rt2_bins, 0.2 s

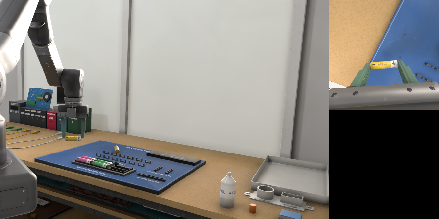R 460 407 76, 0 0 -100, 83 -55 0, 62. Base. Camera -28 -804 368, 61 78 -14, 79 -61 5

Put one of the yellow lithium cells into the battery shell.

0 131 89 130 128 128 110 128 128 128 128
